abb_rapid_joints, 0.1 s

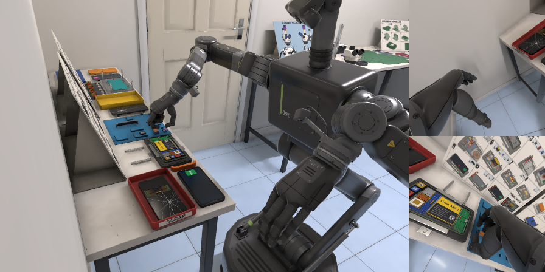R joints 125 82 -119 134 -126 67 -111, 438 -322 834, 2 0 -100, 99 -15 2, 9, tips 18 30 106, 18 64 108, 6 44 73, -10 40 64, -21 38 57. L joints 69 68 -32 127 68 -95 47, 453 301 939, 0 0 -100, -100 0 0, 96, tips 15 12 123, 21 -106 124, 4 -106 125, -13 -107 122, -28 -104 102. Torso joints 171. Base. Camera 815 553 1341, -47 -73 -49, -85 52 6
T_ROB_R: MoveAbsJ [124.6,81.6,-118.9,134.1,-126.4,67.1,-110.8], vmax, fine, tool0;
T_ROB_R: g_MoveTo 9.0;
T_ROB_R: Set_thumb [18.0,29.6,106.3];
T_ROB_R: Set_index [18.0,63.7,108.0];
T_ROB_R: Set_middle [6.4,43.5,72.8];
T_ROB_R: Set_ring [-10.2,40.5,63.6];
T_ROB_R: Set_little [-21.3,38.4,57.2];
T_ROB_L: MoveAbsJ [68.5,67.8,-31.9,127.5,68.2,-95.5,46.5], vmax, fine, tool0;
T_ROB_L: g_MoveTo 96.0;
T_ROB_L: Set_thumb [15.0,12.0,123.1];
T_ROB_L: Set_index [21.1,-105.7,124.2];
T_ROB_L: Set_middle [4.0,-106.2,125.3];
T_ROB_L: Set_ring [-12.6,-106.9,121.5];
T_ROB_L: Set_little [-28.2,-104.4,102.2];
Set_torso [171.2];
Set_base [0.0,0.0,0.0];

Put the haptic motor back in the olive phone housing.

T_ROB_R: MoveAbsJ [124.6,87.9,-118.8,135.5,-125.9,66.6,-116.5], vmax, fine, tool0;
T_ROB_R: g_MoveTo 10.8;
T_ROB_R: Set_thumb [18.0,28.3,106.4];
T_ROB_R: Set_index [17.8,64.6,108.0];
T_ROB_R: Set_middle [5.7,44.0,73.6];
T_ROB_R: Set_ring [-10.2,40.5,65.6];
T_ROB_R: Set_little [-20.8,38.6,58.9];
T_ROB_L: MoveAbsJ [68.5,67.8,-32.0,127.4,68.1,-95.4,46.5], vmax, fine, tool0;
Set_base [0.0,-0.1,0.0];
